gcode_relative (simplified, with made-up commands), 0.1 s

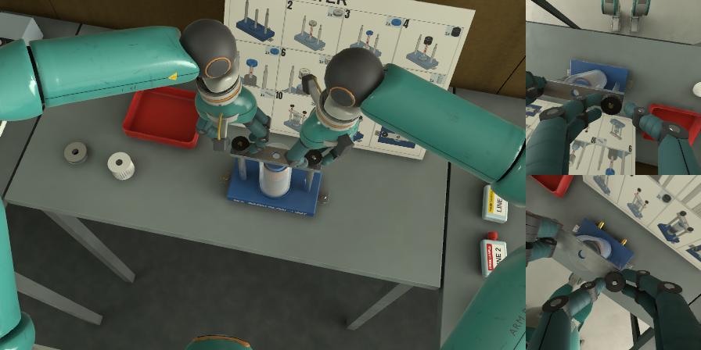R 486 -102 165, 1 12 -99, 56 -82 -9, 20, tips 0 -19 144, 12 19 146, -12 18 146. L 501 26 167, -1 -12 -99, -3 99 -12, 30, tips 0 23 144, 12 -25 147, -12 -24 147. Base. Camera 116 -65 905, 40 5 -91, 13 -99 0

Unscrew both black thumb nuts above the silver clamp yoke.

T1 G91 G1 X-0.6 Y-0.3 Z0.5 A-0.1 B-1.5 C11.7 S5.5
T1 M100 (thumb) 0.0 1.2 -1.1
T1 M100 (index) 0.0 -1.0 -1.0
T1 M100 (middle) 0.0 -0.9 -0.5
T2 G91 G1 X0.5 Y-0.1 Z0.0 A0.1 B-1.3 C-11.0 S32.4
T2 M100 (thumb) 0.0 1.0 0.5
